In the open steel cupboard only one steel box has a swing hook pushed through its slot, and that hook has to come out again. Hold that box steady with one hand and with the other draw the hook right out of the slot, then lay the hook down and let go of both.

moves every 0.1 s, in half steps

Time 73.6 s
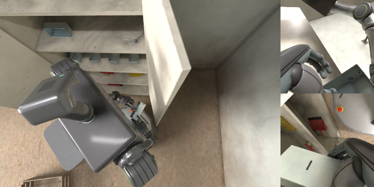C573 R462827291450461577465591523085t518505648i525608650m505609649r485609645l467607630e461753212 L461813304584527452479596518034t518471648i528417649m507421649r488452578l474454571e383754310

L523510482t500496500i500503500m500505500
L520510485t500496500i500503500m500505500
L515508489t500496500i500503500m500505500
L510504493t500496500i500503500m500505500
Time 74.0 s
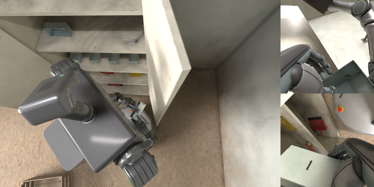C573 R462827291450461577465591523085t518505648i525608650m505609649r485609645l467607630e461753212 L464814302584527453479596519025t518467648i528421649m507427649r488452578l474454571e386754310

L507502495t500496500i500503500m500505500
Rt500533497i499480500 Lt500496500i500503500m500505500
Lt500496500i500503500m500505500
Lt500496500i500503500m500505500
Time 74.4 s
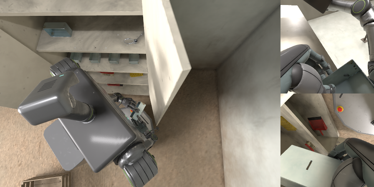C573 R462827291450461577465591523085t518505648i525608650m505609649r485609645l467607630e461753212 L465814302584528453479596519014t518461648i528425649m507434650r488452578l474454571e387754310

Lt500496500i500504500m500501499
Lt499496500m500500499
Lt499496500i500504500
Lt500496500i500504500
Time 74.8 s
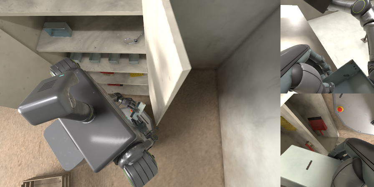C573 R462827291449461577465591523085t518505648i525608650m504609649r485609645l467607630e461753212 L465814302584528453479596519006t518456648i528430649m507434649r488452578l474454571e387754310

Lt500495500i500504500
Lt500496500i500504500
Lt500496500i500504500
Lt500497500i500504500
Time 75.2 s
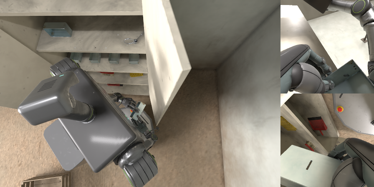C573 R462827291450461577465591523085t519505648i525608650m504609649r485609645l467607630e461753212 L465814302584528453479596519001t518452648i528434649m507434649r488452578l474454571e387754310

Lt500496498i499501499m500502499
L498500501t501487495i498505498m500507497r500500497l501499498
L499500503t502479491i498509496m499510495l501499497
Rt498533497i500480500m501490499 Lt503478491i498511496m499511495r500500496
